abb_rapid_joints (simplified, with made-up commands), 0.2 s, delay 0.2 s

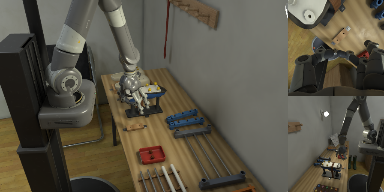R joints -33 20 4 139 -11 24 74, 335 208 169, 0 -1 -100, 79 -61 1, 9, tips 0 -19 159, 30 94 176, 0 13 161, -30 96 176. Torso joints 825. Base. Camera 305 -910 937, 8 84 -54, 100 -8 2
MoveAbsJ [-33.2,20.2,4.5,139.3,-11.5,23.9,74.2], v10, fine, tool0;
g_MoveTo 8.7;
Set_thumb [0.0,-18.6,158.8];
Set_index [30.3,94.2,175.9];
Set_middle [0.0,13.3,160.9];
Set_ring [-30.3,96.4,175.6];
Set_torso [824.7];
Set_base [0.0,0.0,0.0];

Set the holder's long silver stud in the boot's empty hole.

MoveAbsJ [-25.1,16.0,15.0,137.2,-16.9,32.0,40.4], v300, fine, tool0;
g_MoveTo 0.0;
Set_thumb [0.0,-5.7,150.7];
Set_index [30.3,95.1,175.7];
Set_middle [0.0,-6.7,148.0];
Set_ring [-30.3,94.4,176.2];
Set_torso [825.6];
Set_base [-0.1,0.0,0.0];
